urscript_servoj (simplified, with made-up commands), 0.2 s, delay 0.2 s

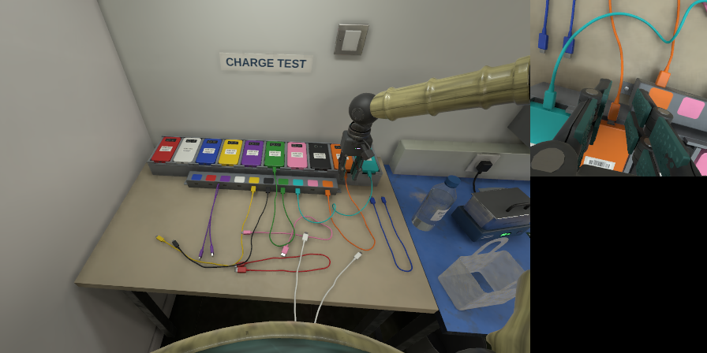R joints 128 53 30 106 -72 -61 50, 693 -413 894, -5 0 -100, 27 96 -1, 29. Torso joints 643. Base. Camera 131 -17 1494, 70 -14 -70, -19 -98 0
servoj([2.2348, 0.9310, 0.5214, 1.8414, -1.2589, -1.0633, 0.8809])
rq_move(189)
set_torso([0.643])
set_base([0.000, 0.000, 0.0000])

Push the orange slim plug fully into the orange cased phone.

servoj([2.2273, 0.9390, 0.5058, 1.8664, -1.3181, -1.0091, 0.9199])
set_base([0.000, 0.000, -0.0002])
